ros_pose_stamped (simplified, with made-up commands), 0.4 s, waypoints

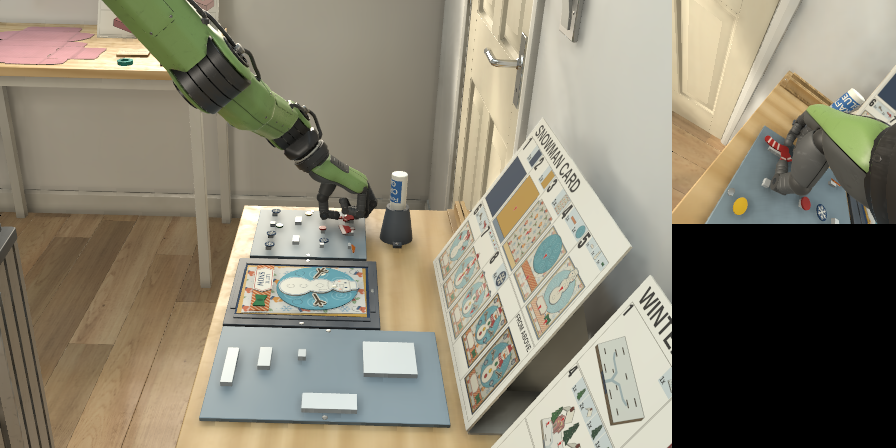R 293 -602 2, 0 -4 -100, -8 -100 4, 13, tips 17 26 106, 18 65 107, 7 43 74, -10 40 65. Base. Camera -994 -477 645, 89 -7 -45, -7 -100 2
pose: {position: {x: 0.2930, y: -0.6021, z: 0.0023}, orientation: {x: 0.999, y: -0.042, z: -0.001, w: 0.020}}
gripper: {position: 0.0133}
thumb: {thumb_x: 0.0171, thumb_y: 0.0257, thumb_z: 0.1061}
index: {index_x: 0.0180, index_y: 0.0649, index_z: 0.1075}
middle: {middle_x: 0.0066, middle_y: 0.0432, middle_z: 0.0736}
ring: {ring_x: -0.0098, ring_y: 0.0403, ring_z: 0.0655}
base: {forward: 0.0000, left: 0.0000, turn_left: 0.000}

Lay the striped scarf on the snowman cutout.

pose: {position: {x: 0.2926, y: -0.6015, z: 0.0189}, orientation: {x: 0.998, y: -0.047, z: -0.003, w: 0.032}}
gripper: {position: 0.0000}
thumb: {thumb_x: 0.0171, thumb_y: 0.0297, thumb_z: 0.1051}
index: {index_x: 0.0180, index_y: 0.0619, index_z: 0.1065}
middle: {middle_x: 0.0066, middle_y: 0.0432, middle_z: 0.0683}
ring: {ring_x: -0.0098, ring_y: 0.0404, ring_z: 0.0611}
base: {forward: -0.0001, left: 0.0000, turn_left: 0.000}
